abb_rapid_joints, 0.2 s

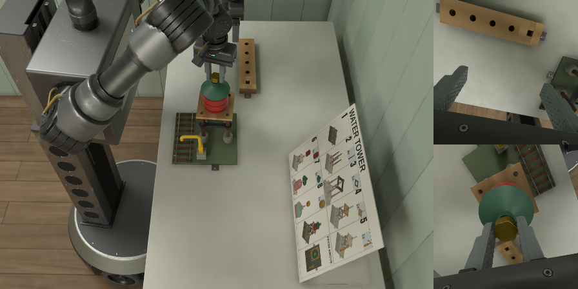R joints 136 -11 -110 108 -47 33 -45, 363 72 1027, 0 0 -100, -99 16 0, 29. L joints 133 50 -123 135 -73 20 -2, 389 330 992, 0 0 -100, 14 -99 0, 95. Torso joints 674. Base. Camera 504 -835 1989, -9 57 -82, 99 15 0
T_ROB_R: MoveAbsJ [136.1,-11.4,-109.7,108.5,-46.7,33.4,-45.4], vmax, fine, tool0;
T_ROB_R: g_MoveTo 28.7;
T_ROB_L: MoveAbsJ [133.3,50.2,-122.7,135.0,-72.9,20.0,-1.7], vmax, fine, tool0;
T_ROB_L: g_MoveTo 95.4;
Set_torso [673.9];
Set_base [0.0,0.0,0.0];

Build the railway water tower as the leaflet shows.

T_ROB_R: MoveAbsJ [133.5,-10.8,-106.5,107.9,-51.9,32.7,-15.9], vmax, fine, tool0;
T_ROB_R: g_MoveTo 0.0;
T_ROB_L: MoveAbsJ [133.3,50.3,-122.7,135.1,-72.9,20.0,-1.7], vmax, fine, tool0;
Set_base [-0.1,0.0,0.0];
